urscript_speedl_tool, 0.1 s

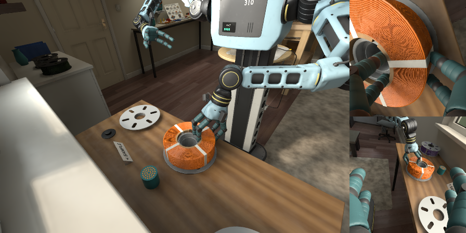R -89 178 825, 48 29 -83, -80 -23 -55, 112, tips 19 -66 131, 19 66 131, -19 66 131, -19 -66 131. L 73 417 426, -34 93 -12, 89 36 29, 52, tips 19 35 130, 19 -33 131, -19 -34 131, -19 35 131. Camera 478, -6 60 80, 100 9 0

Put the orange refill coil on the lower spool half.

speedl(in_tool([0.000, 0.000, 0.000, 0.00, 0.00, 0.00]), a=5) # right
rq_move(0) # right
set_thumb([0.000, 0.000, 0.000]) # right
set_index([0.000, 0.000, 0.000]) # right
set_middle([0.000, 0.000, 0.000]) # right
set_ring([0.000, 0.000, 0.000]) # right
speedl(in_tool([0.000, 0.000, 0.000, -0.05, -0.06, -0.01]), a=5) # left
rq_move(129) # left
set_thumb([0.001, 0.025, 0.001]) # left
set_index([0.000, -0.023, 0.001]) # left
set_middle([0.000, -0.023, 0.001]) # left
set_ring([0.000, 0.025, 0.000]) # left
